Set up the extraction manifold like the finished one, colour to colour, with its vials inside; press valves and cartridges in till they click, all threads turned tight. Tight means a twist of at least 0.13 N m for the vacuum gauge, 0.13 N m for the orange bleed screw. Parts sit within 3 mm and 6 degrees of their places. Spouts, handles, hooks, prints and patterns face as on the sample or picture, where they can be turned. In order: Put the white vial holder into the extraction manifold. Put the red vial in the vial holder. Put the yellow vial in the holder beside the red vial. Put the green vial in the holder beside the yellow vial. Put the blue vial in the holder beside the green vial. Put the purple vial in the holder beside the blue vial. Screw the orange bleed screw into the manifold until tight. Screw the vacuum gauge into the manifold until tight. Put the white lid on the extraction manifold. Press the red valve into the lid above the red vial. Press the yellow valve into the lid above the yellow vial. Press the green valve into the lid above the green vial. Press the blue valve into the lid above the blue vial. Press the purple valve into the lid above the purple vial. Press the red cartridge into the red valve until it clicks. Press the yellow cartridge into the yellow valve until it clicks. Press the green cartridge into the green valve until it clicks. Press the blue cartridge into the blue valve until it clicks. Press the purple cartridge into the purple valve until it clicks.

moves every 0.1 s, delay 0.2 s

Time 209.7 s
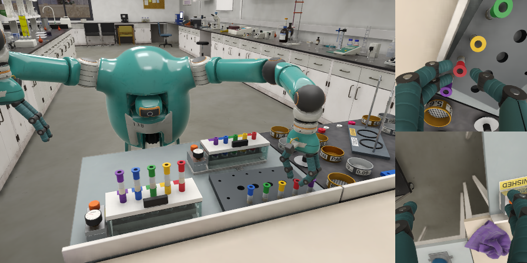C525 R384575398500600499599500515126t500425646i512574647m488574647e340541455 L572614411503600498435504576025t500522646i512480647m488480647e568553487

hold
hold
Lt500494500i500506500m500505500
hold
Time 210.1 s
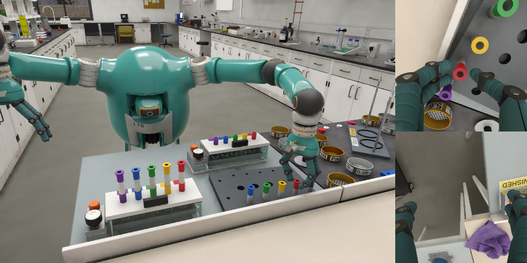C525 R384575398500600499599500515126t500425646i512574647m488574647e340541455 L572615411504600498435504576025t500522646i512480647m488480647e568553487

L500499500500501500500t500494500i500506500m500505500
Lt500494500i500506500m500505500
Lt500494500i500506500m500505500
Lt500498499i500502499m500501499
